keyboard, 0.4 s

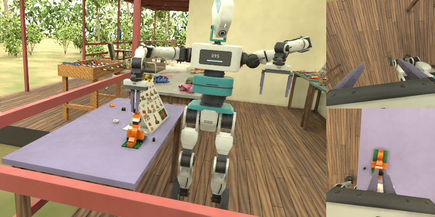R -129 423 1485, 0 100 0, -97 0 23, 14. L 655 292 1558, 0 100 0, -97 0 24, 128. Base. Camera 618, 2 26 96, 100 -7 0

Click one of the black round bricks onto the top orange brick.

R> d1 f3 w1 x14
